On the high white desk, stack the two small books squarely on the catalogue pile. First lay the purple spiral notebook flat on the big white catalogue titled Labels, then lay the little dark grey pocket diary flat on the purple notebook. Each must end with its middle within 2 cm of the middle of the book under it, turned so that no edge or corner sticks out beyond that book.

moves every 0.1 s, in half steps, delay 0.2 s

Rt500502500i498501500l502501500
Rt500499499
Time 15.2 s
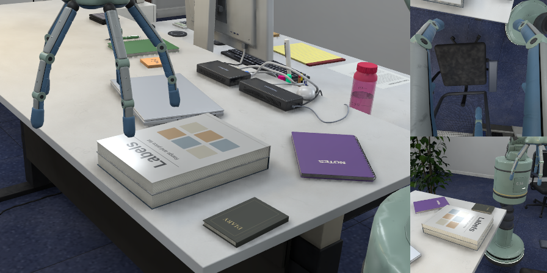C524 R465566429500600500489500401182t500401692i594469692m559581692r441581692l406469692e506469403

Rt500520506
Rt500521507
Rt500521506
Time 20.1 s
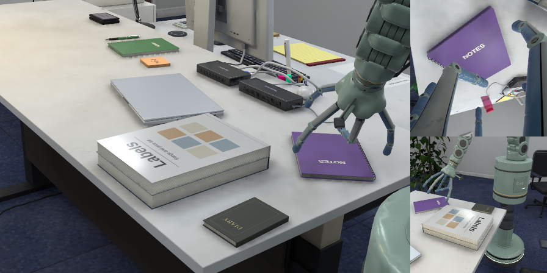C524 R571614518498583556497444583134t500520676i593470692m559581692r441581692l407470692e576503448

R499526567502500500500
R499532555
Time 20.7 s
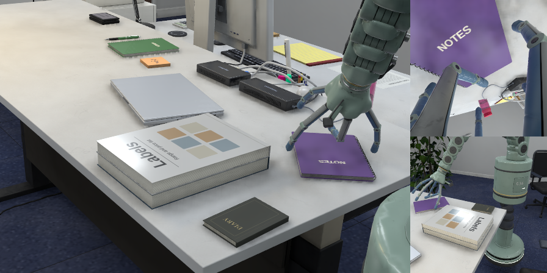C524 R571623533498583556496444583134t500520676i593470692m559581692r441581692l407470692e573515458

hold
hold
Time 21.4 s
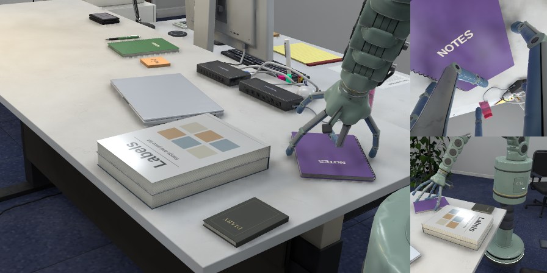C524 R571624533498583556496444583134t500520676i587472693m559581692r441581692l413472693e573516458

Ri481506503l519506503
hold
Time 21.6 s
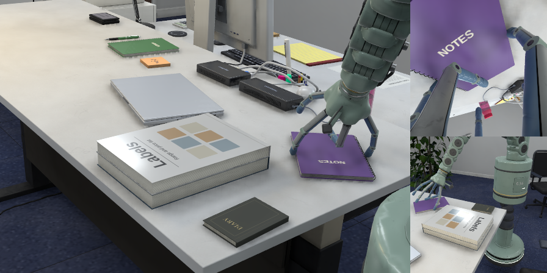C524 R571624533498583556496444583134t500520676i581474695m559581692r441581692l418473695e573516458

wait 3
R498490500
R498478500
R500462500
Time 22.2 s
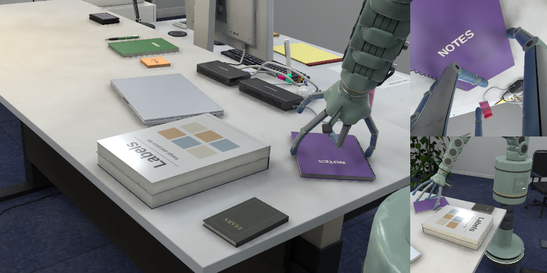C524 R571624533498583556497444583134t500520676i581474695m559581692r441581692l418473695e573516458

R502452500
R502454498
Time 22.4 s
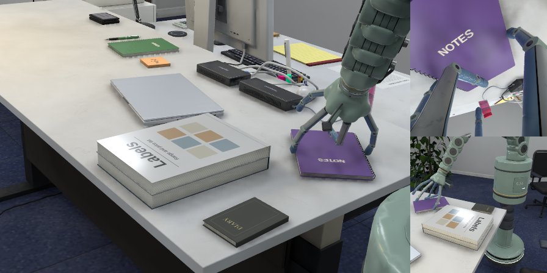C524 R570621533498583556496444583134t500520676i581474695m559581692r441581692l418473695e572513457

R500460498
R500474500
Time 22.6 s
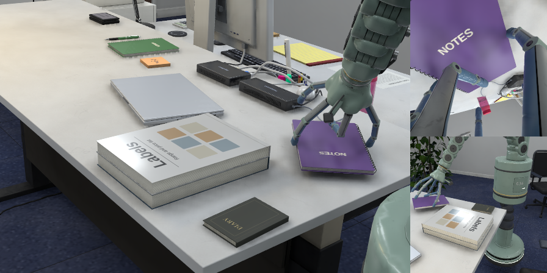C524 R571616533498582557496443582134t500520676i581474695m559581692r441581692l418473695e572509456

hold
R502498500
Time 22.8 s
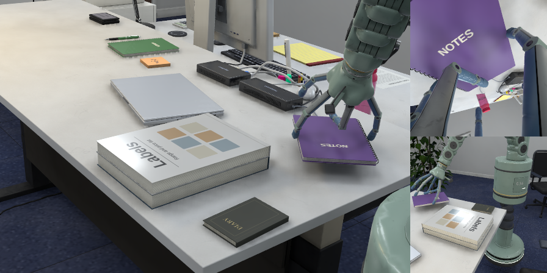C524 R571612533498583556496444583134t500520676i581474695m559581692r441581692l418473695e572506455

hold
R498494498
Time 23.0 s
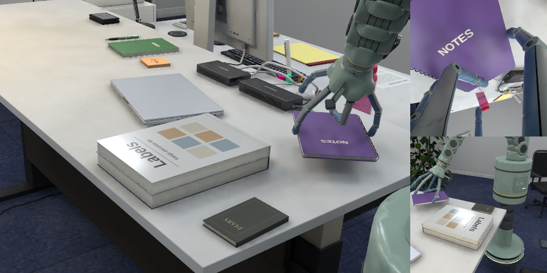C524 R571612533498583556496444583134t500520676i581474695m559581692r441581692l418473695e572506455

R483482496500504500500
R467466492500510500500
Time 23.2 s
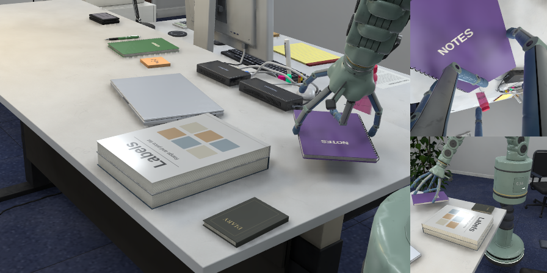C524 R571611533498583556496444583134t500520676i581474695m559581692r441581692l418473695e572506455

R446460485500516500500
R433462481498520500500
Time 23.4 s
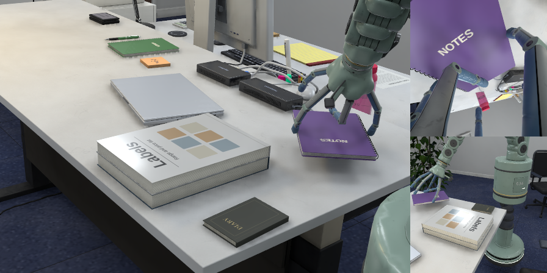C524 R569609533499583556498444583134t500520676i581474695m559581692r441581692l418473695e566503453

R420470477498524500500e401498455
R410478476498526500500e408508460
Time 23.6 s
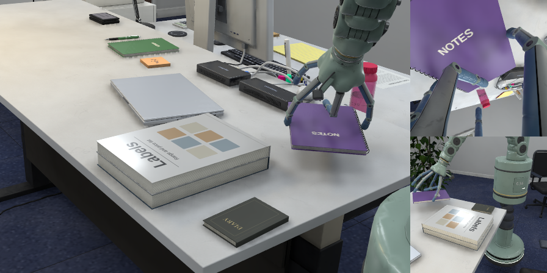C524 R562605531503582556504443582134t500520676i581474695m559581692r441581692l418473695e556502449

R402486477500528500500e417516465
R401492473500530500500e428522472
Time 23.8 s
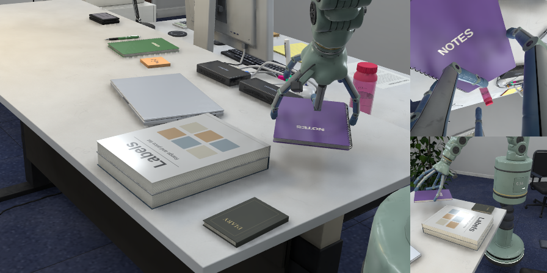C524 R554602528508583555511444582134t500520676i581474695m559581692r441581692l418473695e545503444

R398494474500530502500e436518487
R396502476498530502500e444526504
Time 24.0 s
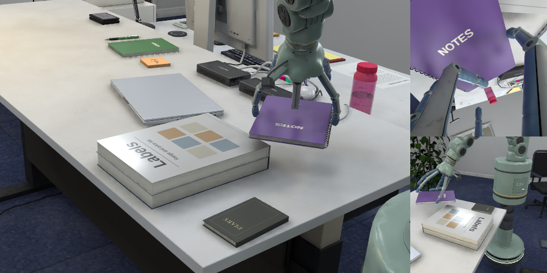C524 R544601525515583554520444580134t500520676i581474695m559581692r441581692l418473695e537505440

R398500478500530502500
R400498475500530502500
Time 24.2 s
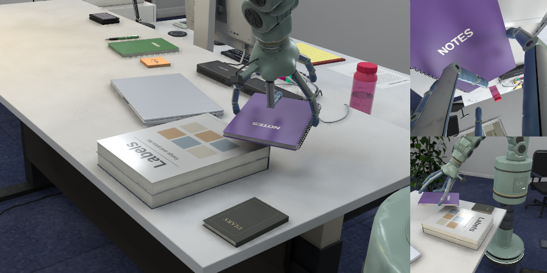C524 R533601522521583552529444578134t500520676i581474695m559581692r441581692l418473695e530508440

R400496475500528502500
R404498479500528502500
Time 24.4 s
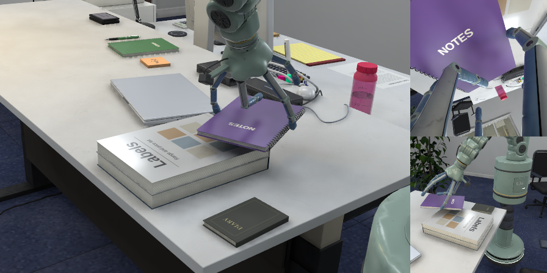C524 R523601519527583550537444574134t500520676i581474695m559581692r441581692l418473695e525513442

R417504481502526502500
R429512481502522500500
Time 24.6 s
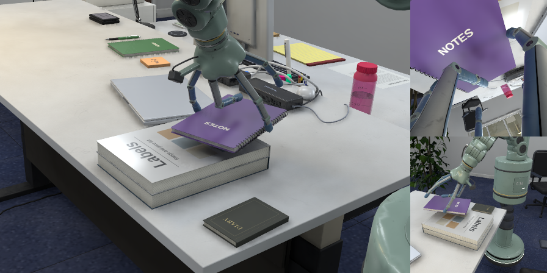C524 R512600516531583546545444570134t500520676i581474695m559581692r441581692l418473695e517520443

R439518484500518500500
R452528486500514500500
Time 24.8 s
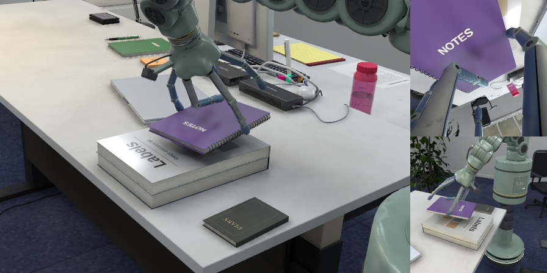C524 R503601514535583543552444564134t500520676i581474695m559581692r441581692l418473695e509527443

R465534493502510498500
R483532496
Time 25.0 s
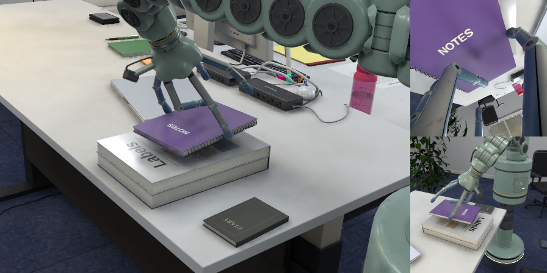C524 R497603512538584540557445561134t500520676i581474695m559581692r441581692l418473695e500535442

R494526497e491508495
R500516500e504492501
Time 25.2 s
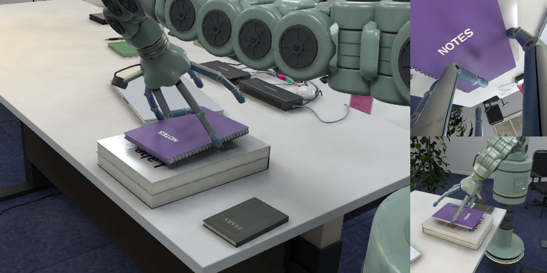C524 R495607511540583539559445559134t500520676i581474695m559581692r441581692l418473695e495539441

Re504492499
hold
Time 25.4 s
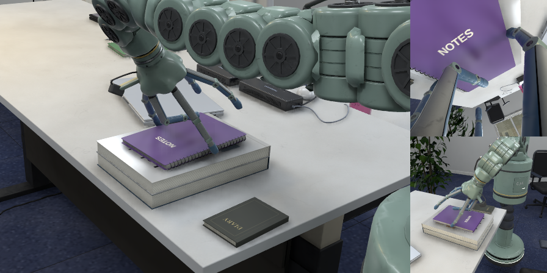C524 R495610511540583539558444559134t500520676i581474695m559581692r441581692l418473695e495539441

R500500502
R500502500500500500500
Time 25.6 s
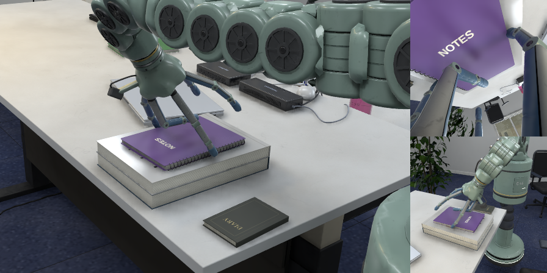C524 R494610511540583540558444559134t500520676i581474695m559581692r441581692l418473695e495538441

hold
hold
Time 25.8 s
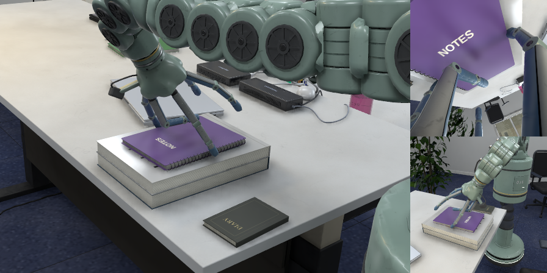C524 R494610511540583539558444559134t500520676i581474695m559581692r441581692l418473695e495539440

R500498498500500500500i505498500l495498500
Ri504499500l496499500
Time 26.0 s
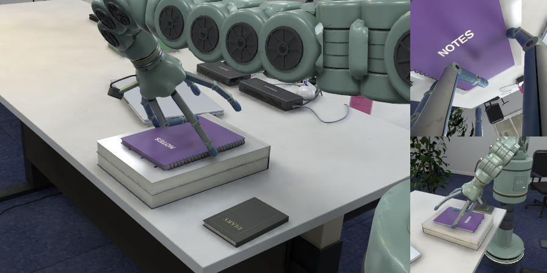C524 R495610512540583540558444559134t500520676i581474695m559581692r441581692l418473695e495539441

Ri504499500l496499500
R500504498i506498499l497499499
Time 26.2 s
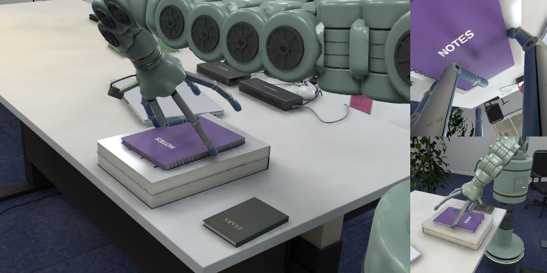C524 R494610512540583540558444559134t500520676i583473695m559581692r441581692l416473695e496538441

Ri504499498l498499498
Ri503499497l498499498
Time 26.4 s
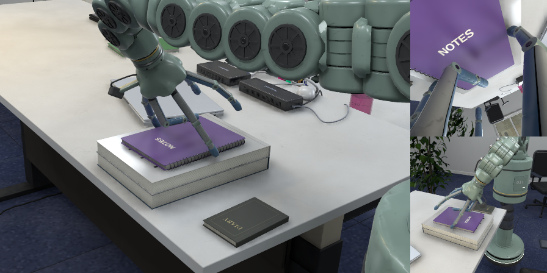C524 R494610511540583540558444559134t500520676i585472695m559581692r441581692l413472695e496539441

Ri503499497l499500498
Ri500500499
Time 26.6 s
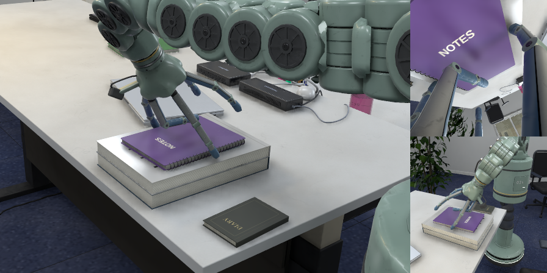C524 R495610511540583540558444559134t500520675i588471694m559581692r441581692l412472693e496539441

Ri499500499
hold
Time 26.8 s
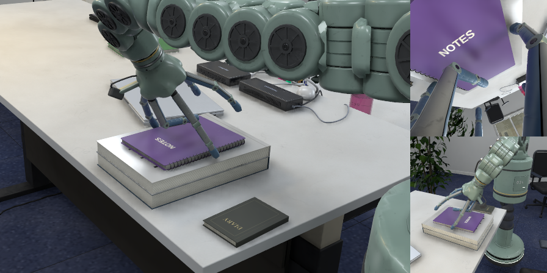C524 R495610511540583540558444559134t500520675i590471692m559581692r441581692l412471692e496539441

hold
R500472498500498500500
R501448496500494500500
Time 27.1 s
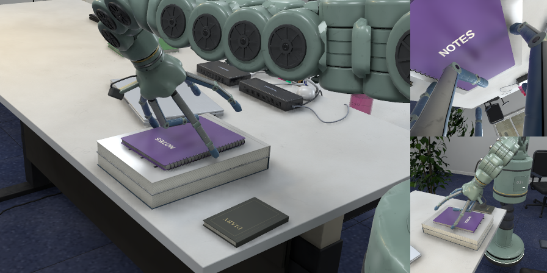C524 R495610511540583540558444559134t500520676i588471691m559581692r441581692l412471692e496539441

R508452487498488500500
R515472478496482501500e548420494
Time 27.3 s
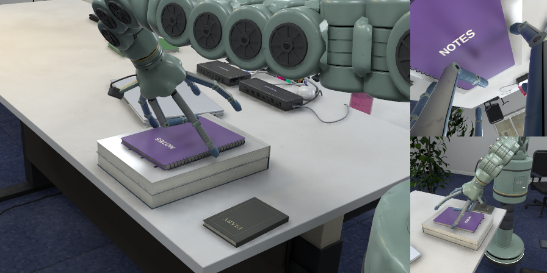C524 R494605511539582541557443560134t500520676i588471691m559581692r441581692l412471692e498532441

R519484473496480501500e544428484
R520488467496476501500e542436470
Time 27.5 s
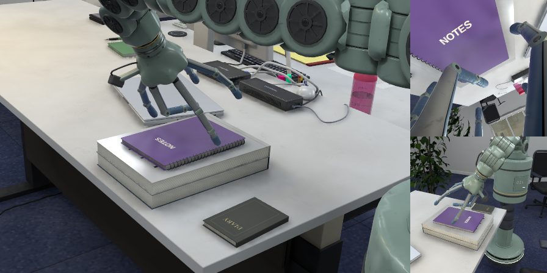C524 R495602509537583542554444563134t500520676i589471691m559581692r441581692l412471692e503523440

R519494461494470501500e540438456
R527498458492468501500
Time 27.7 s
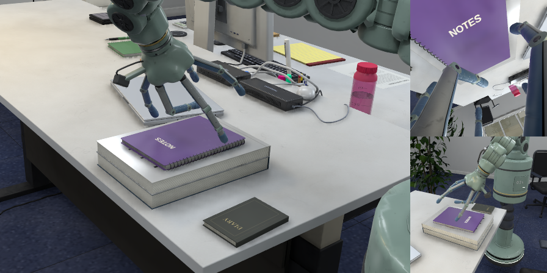C524 R497601507533583545548444567134t500520676i589471691m559581692r441581692l412471692e507516436

R529500458492468501500
R527502458494468501500
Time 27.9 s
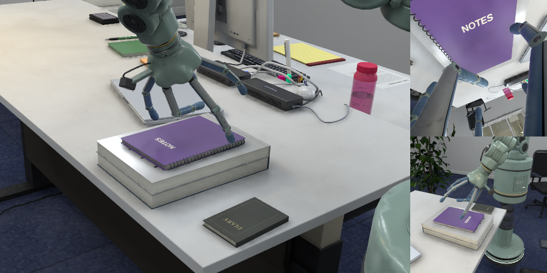C524 R499600502528583548539445574134t500520676i589471691m559581692r441581692l412471692e510509430

R525500460496468501500
R523498459496470501500
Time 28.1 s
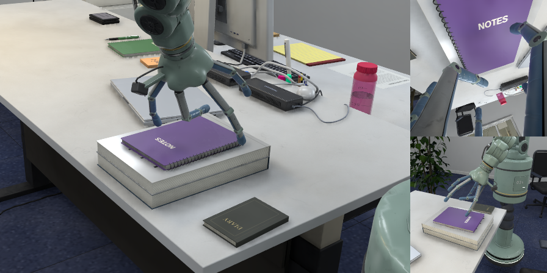C524 R502601498522584549530447579134t500520676i589471691m559581691r441581692l412471692e510504422

R521498459496468501500
R522500457496468499500
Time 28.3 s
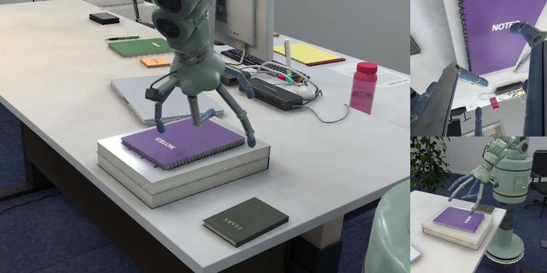C524 R504601494515585551520447583134t500520676i589471691m559581691r441581692l411471692e509500416

R522504455495466497500e515464488
R526510450495464497500e533464502
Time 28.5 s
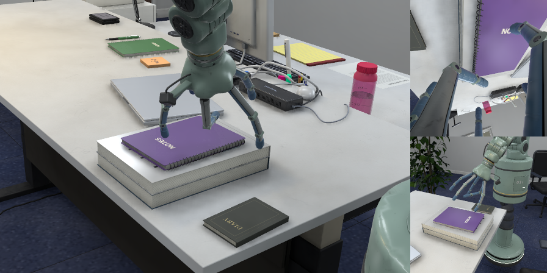C524 R507600490508586551510448585134t500520676i589471691m559581691r441581692l411471692e510495413

R527514450494462497500
R527516448494462497500
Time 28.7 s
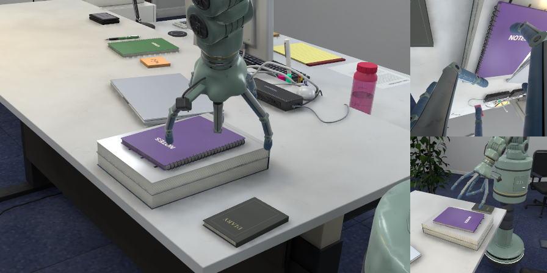C524 R509601485502586551499449586134t500520676i589471691m559581691r441581692l411471692e514491413

R527518450494462499500
R525522448494462499500
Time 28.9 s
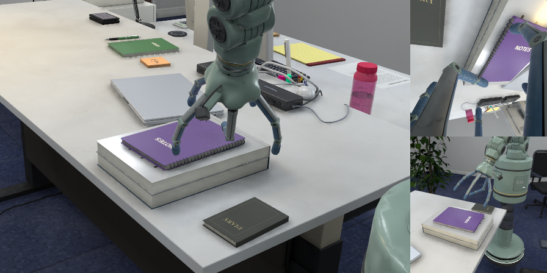C524 R511602480495587549486451586134t500520676i589471691m559581691r441581692l411471692e520488416

R527526450494462499500
R526526452494462501500
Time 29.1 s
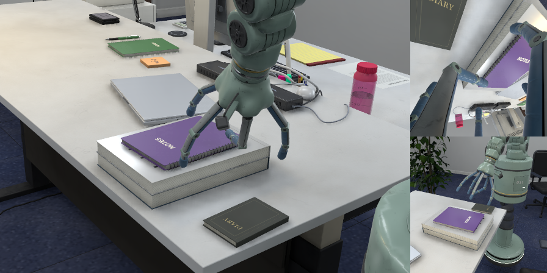C524 R514604474488588546473452584134t500520676i589471691m559581691r441581692l411471692e528487418

R526528452494464501500
R524528456496464501500e577516534
